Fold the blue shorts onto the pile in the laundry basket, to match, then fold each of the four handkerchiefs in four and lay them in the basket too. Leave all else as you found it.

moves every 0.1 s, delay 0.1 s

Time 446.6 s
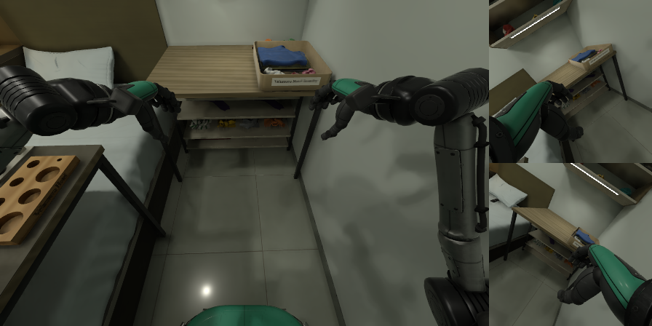C548 R548563342477592531484465592064t515507624i521586625m504586625r487587622l473589609e593591255 L462564339523592531484535408063t515492624i521414625m504414625r487413622l472411609e391569250 E500540

B526502500
B528503500
B530503500
B532503500
L500500500 B534503500
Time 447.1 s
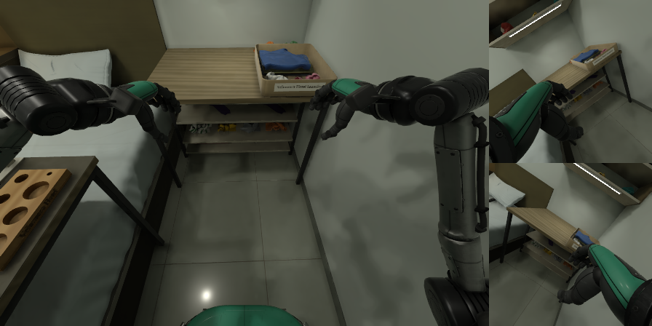C548 R548563342477592531484465592064t515507624i521586625m504586625r487587622l473589609e593591255 L462564339523592531484535408063t515492624i521414625m504414625r487413622l472411609e392569250 E500540

B535504501
B537504501
B539504500
B540504500
B541504500
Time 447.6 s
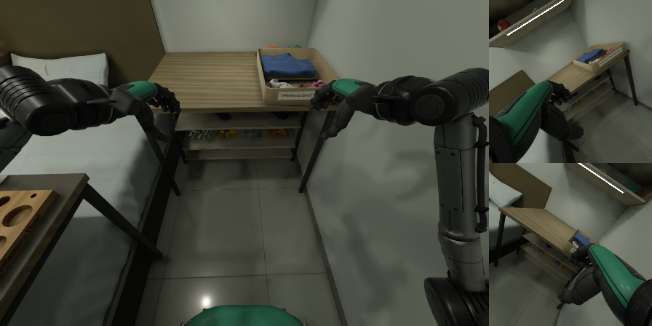C548 R548563342477592531484465592064t515507624i521586625m504586625r487587622l473589609e593591254 L462564339523592531484535408063t515492624i521414625m504414625r487413622l472411609e392569249 E500540

B543504500
B544504501
B544505501
B545505500
B546504500
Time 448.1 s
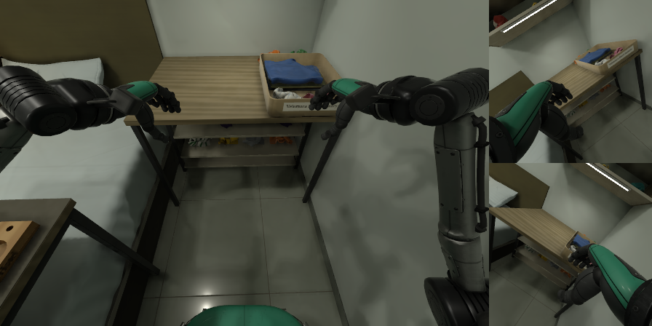C548 R548564342477592531484465592064t515507624i521586625m504586625r487587622l473589609e593591254 L462564339523592531484535408063t515492624i521414625m504414625r487413622l472411609e392568249 E500540

B547504501
B547505501
B547505500
B546505500
B546505500
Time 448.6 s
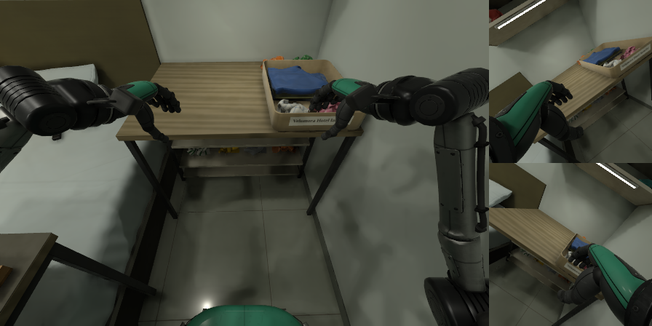C548 R548563342477592531484465592064t515507624i521586625m504586625r487587622l473589609e593591254 L462564339523592531484535408063t515492624i521414625m504414625r487413622l472411609e392568249 E500540

B546504500
B546504501
B546505501
B545505500
B544504500
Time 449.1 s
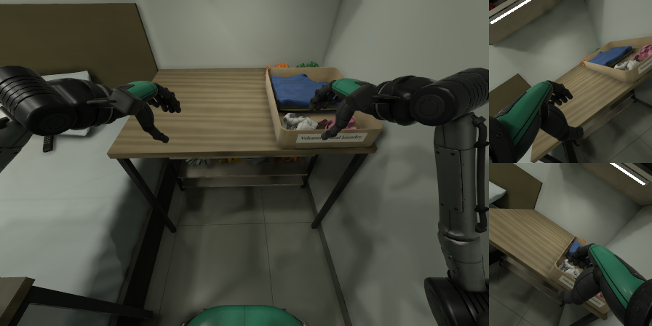C548 R548564342477592531484465592064t515507624i521586625m504586625r487587622l473589609e593591254 L462564339523592531484535408063t515492624i521414625m504414625r487413622l472411609e391569249 E500540

B543504500
B542504500
B540504501
B539504501
B538504500
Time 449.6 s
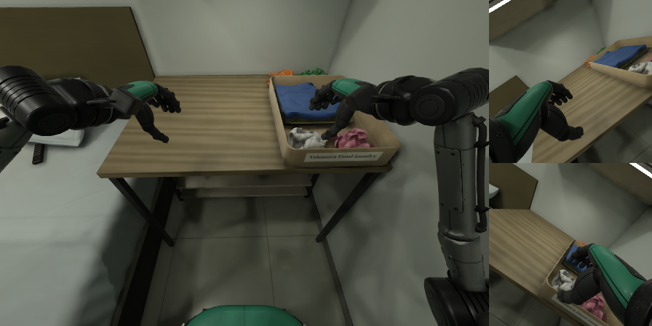C548 R548564342477592531484465592064t515507624i521586625m504586625r487587622l473589609e593591254 L462564339523592530484534408063t515492624i521414625m504414625r487413622l472411609e392568249 E500540

B536504500
B534503500
B533503500
B531503501
B528503501
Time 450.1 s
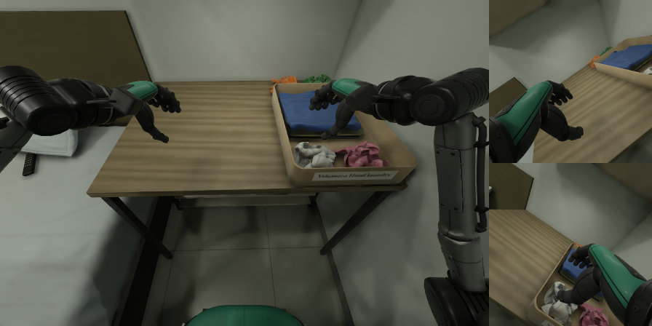C548 R548563342477592531484465592064t515507624i521586625m504586625r487587622l473589609e593591254 L462564339523592531484535408063t515492624i521414625m504414625r487413622l472411609e391569250 E500540

B526503500
B524503500
B522502500
B519501500
B517501500
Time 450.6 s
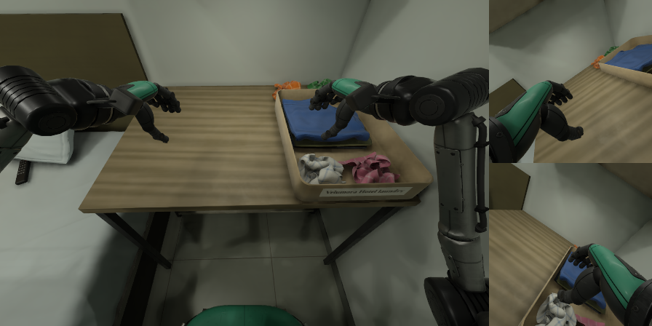C548 R548563342477592531484465592064t515507624i521586625m504586625r487587622l473589609e593591255 L462564339523592531484535408063t515492624i521414625m504414625r487413622l472411609e392568250 E500540

B515502500
B512502500
B509501500
B507500500
B505500500
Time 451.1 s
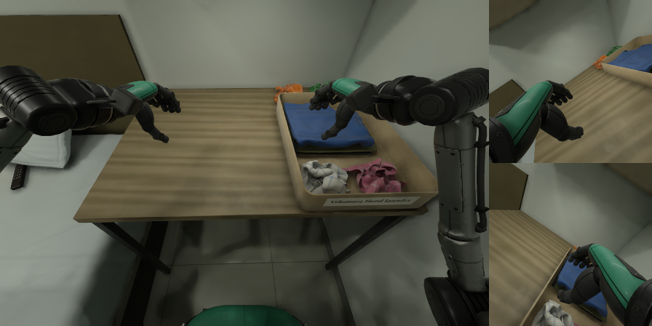C548 R548563342477592531484465592064t515507624i521586625m504586625r487587622l473589609e593591256 L462564339523592530484534408063t515492624i521414625m504414625r487413622l472411609e392568251 E500540

hold
hold
hold
hold
hold
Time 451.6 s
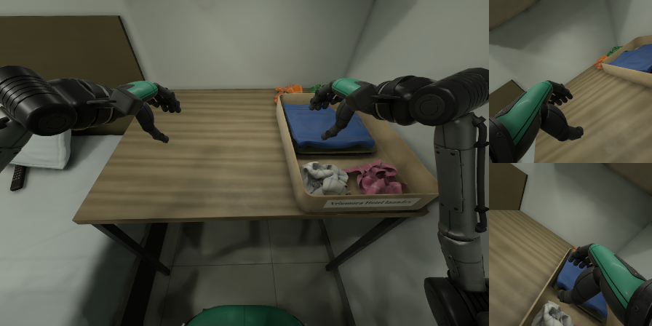C548 R548563342477592531484465592064t515507624i521586625m504586625r487587622l473589609e593591256 L462564339523592531484535408063t515492624i521414625m504414625r487413622l472411609e391569251 E500540

hold
R504505498499494498500t500502500i500499500m500499500r500499500l500498500
R507510495498488496500t500503500i500498500m500498500r500498500l500497500
R509513494497486495500t500506500i500497500m500499500
R509514494497486494500t500503500m500498500r500498500l500498500
